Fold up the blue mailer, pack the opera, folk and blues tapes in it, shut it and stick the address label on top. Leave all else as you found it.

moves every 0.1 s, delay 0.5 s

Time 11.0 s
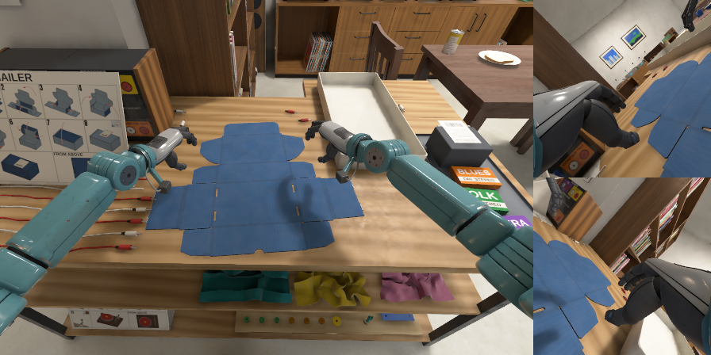C546 R535623391474584547459446574056t515512625i521583626m504584625e582584285 L447623386520584550470554421055t515487624i521417626m504416625e406592275 E500546

R501509498 L501509499500500501500
R501517497 L502517497
R501517497 L502517497
R500512497 L500512498
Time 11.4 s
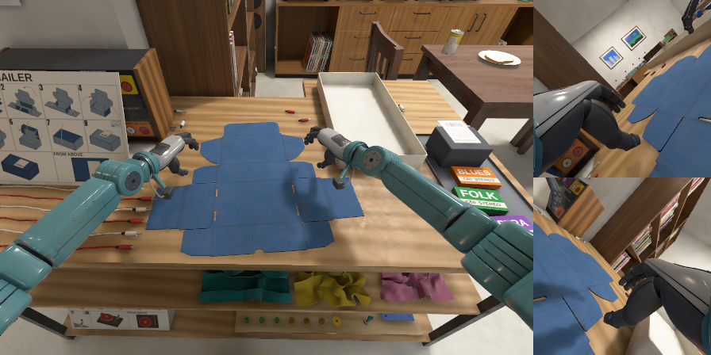C546 R535626392474584548460446574060t515509625i521584626m504584625e580584286 L446626387520584551470555422059t515490624i521416626m504416625e406592276 E500546

R500507498 L500506499
hold
R500502500 L500501500
Lt500501500
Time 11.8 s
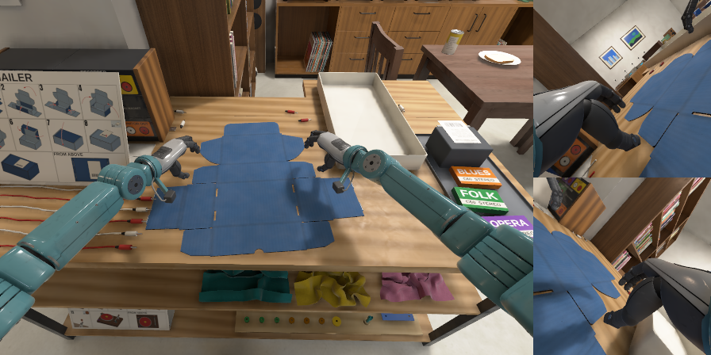C546 R535631391474584548460446574060t515509625i521584626m504584625e578587285 L447631386519584551469554422059t515490624i521416626m504416625e407593276 E500546

hold
R499503500 L500502500
R499504500 L500504500t500502500
Rt500498500
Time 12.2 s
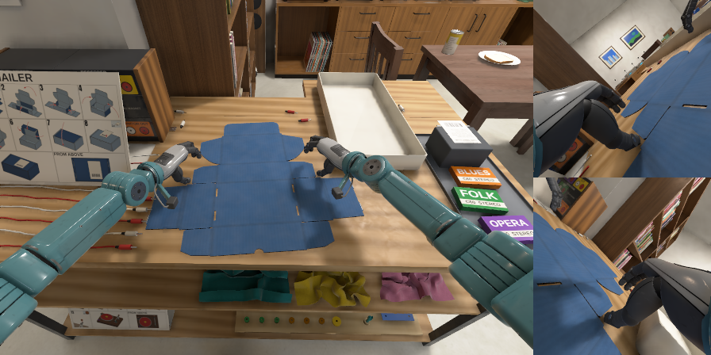C546 R535633391474584548460446574059t515510625i521584626m504584625e577588285 L447633385519584551469554422059t515490624i521416626m504416625e407593276 E500546

hold
R500504500
Rt500497500 L500503501t500504501
hold
Rt500496500
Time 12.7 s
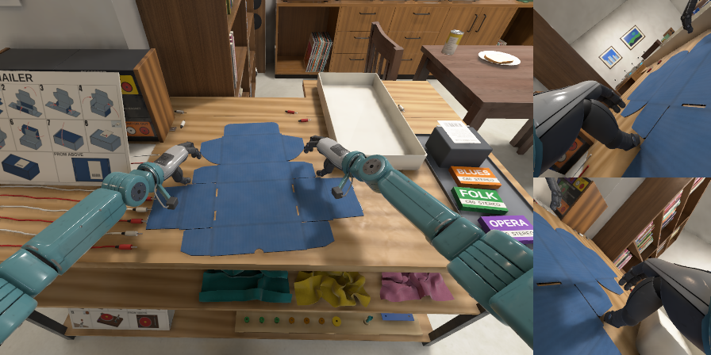C546 R535633391474584548460446574058t515511625i521584626m504584625e576588285 L447633386519584551469555422058t515489624i521416626m504416625e407593276 E500546

R500503498 L500503499t499504500
R500502494 L501503495t499505500
R503501486 L504502488
R505502476t500494500 L506502481500501500500
R507502469500501501500 L508502476500502500500t501506499
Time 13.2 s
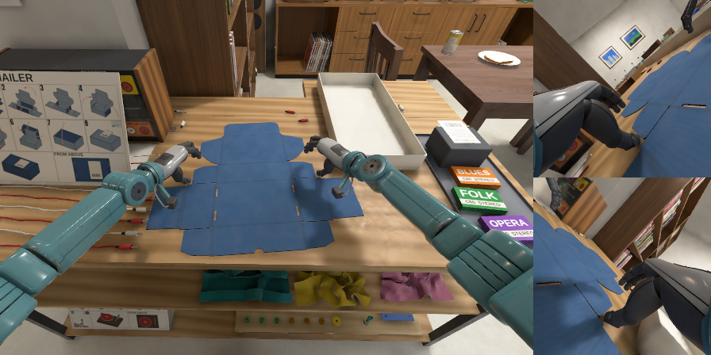C546 R535633391474584547460446574058t515511624i521584626m504584625e576588285 L447633386519584551469554422058t515489625i521416626m504416625e407593276 E500546

R509502465500502501500 L509502473500502500500t501506499
R511502463500503500500t500494500 L511502471499502500500
R513502462500503500500t500493500 L512502469499502500500t502506500
R513502461500503500500 L513502469500502500500t502505500
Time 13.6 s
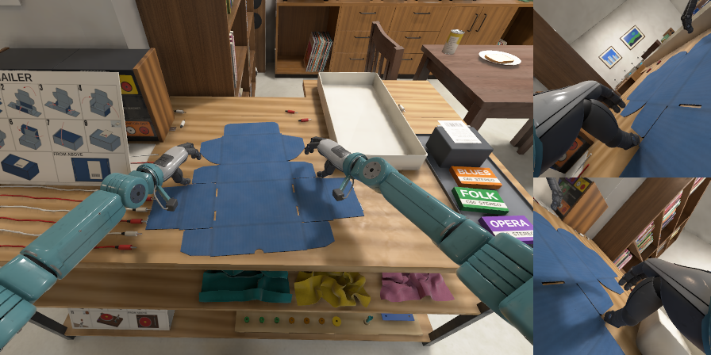C546 R536633387475584548460446574058t515511624i521584626m504584625e585588281 L448633382520584551469554422058t514489625i521416626m504416625e407597271 E500546

R513502461t500493499 L513503469500503500500
R512502463500502500500 L512503470t502504500
R512502465500502500500 L511503472500502499500
R509502469499502500500 L510503475500502499500
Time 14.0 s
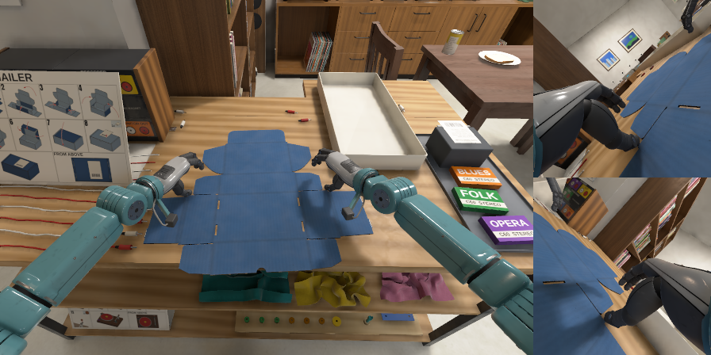C546 R540633373475584549463445575059t515511624i521584626m504584625e591600264 L452633370521584550466554423060t514491624i521416626m504416625e405603260 E500546

R508502475499502500500 L508503480499502500500t503504500
R505502485t500496500 L505503488
hold
L501502499
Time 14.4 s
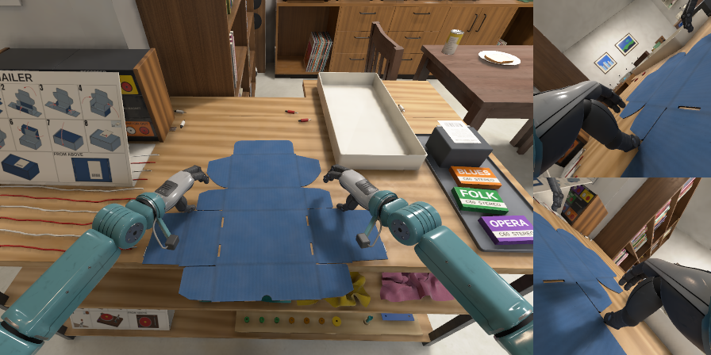C546 R545633358477584550465445576060t515509624i521584626m504584625e595604251 L456633359522584549464554424060t514491624i521416626m504416625e405606253 E500546

hold
R499501499t500497501 L502501499
R497490494500499500500 L506492498498503502500
R494477485500498500500 L511481495495508505500
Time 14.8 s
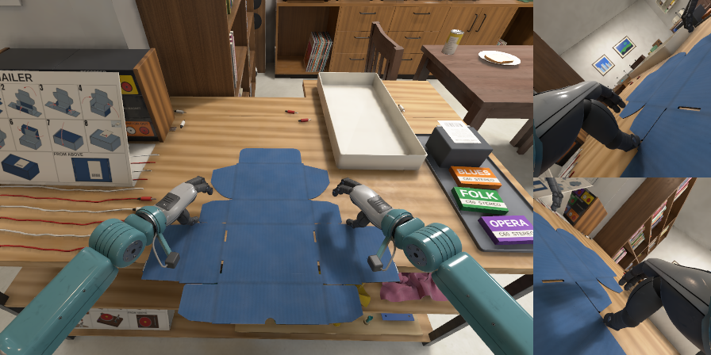C546 R548633348478584550467446577061t515508624i521584626m504584625e597606240 L459633351524584549462554425060t515491624i521416626m504416625e404608246 E500546

R488476466500495500500t500501500 L522482488490515510500t499500500
R482484447499493500500t500503500 L533494478484522515500t498497500
R479492438500493500500t500504500 L538500473481526518500
R479496436501493501500 L539502472480527518500t499497500
R478499435502493501500 L537507475482523515500
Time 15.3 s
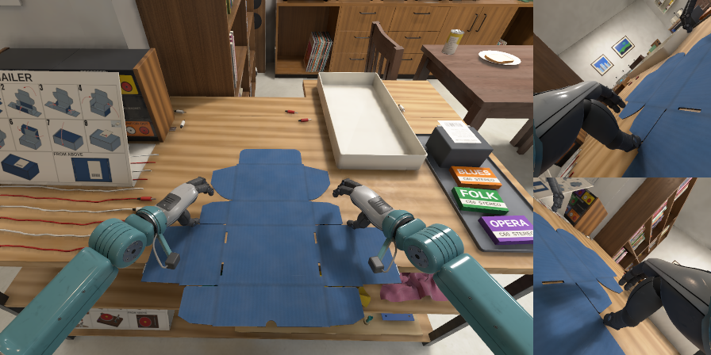C546 R547630346478584549466446577063t515506625i521584626m504584625e598606238 L461630350523586546458551425063t517494624i521416626m504416625e402606249 E500546

R477501435502494501500 L533513480486518512500
R477501435502494502500 L524519487492510507500
R477503437502494502500 L514522493
R479515452501495502500 L507520497
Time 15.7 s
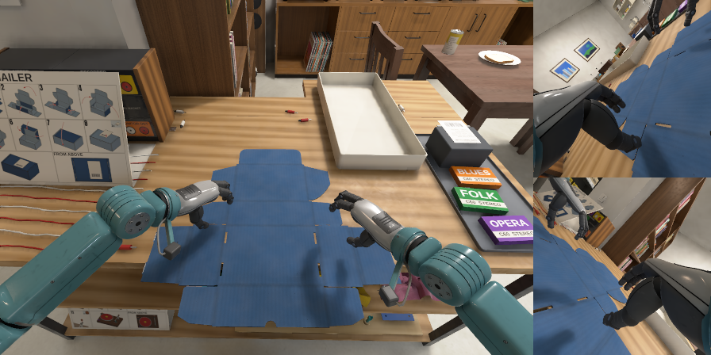C546 R539623323474584547459446573061t515508625i521584626m504584625e601604220 L474628339512598518427521436061t515492624i521416626m504416625e402597267 E500546

R481529470501496501500 L502515499
R484535491 L500512500m500499500
R487534507
R487520520499500500500 Li501497500m500498500
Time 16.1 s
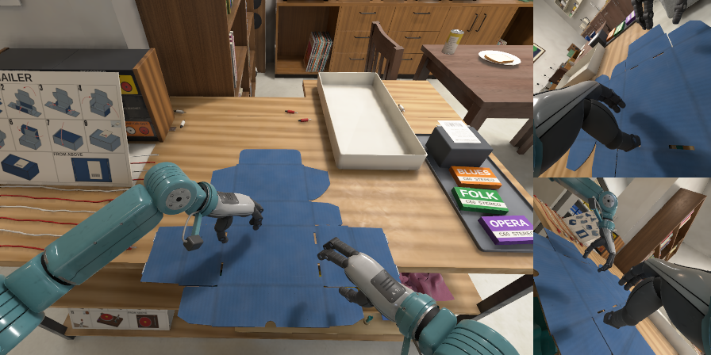C546 R529623295468582547454443567060t515509625i521584626m504584625e599599196 L486635331499600500412499452060t515491624i521416626m504416625e411596274 E500546

R487502526 L498512499499500501500t500498500i501496500
R490483522496501498500 Lt500497500i501495500
R493470515494502496500e481513510 Li501495500
R492467519491504494500e470519518 Lt499497501i501495500m500499501
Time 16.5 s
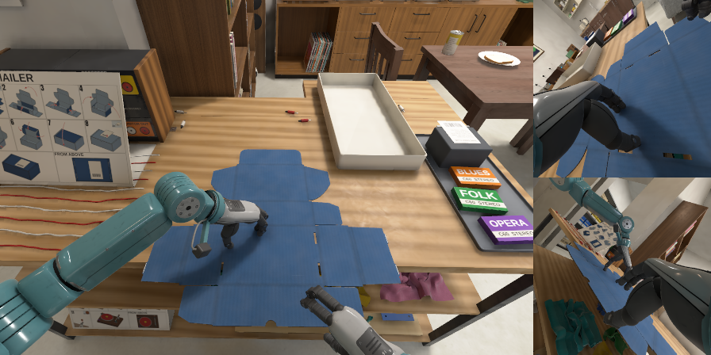C546 R521635285465581548451441564060t515509625i521584626m504584625e594600193 L488637331500600501413501452060t515492624i521419625m504417625e412597274 E500546

R491470526488505491500t500509500
R492476533484507489500t500511500 Li501495500m500499501
R492484537482508489500t500512500e464520576 Lt500497501
R492493539482507490500t500511500e479507585 Li500499500
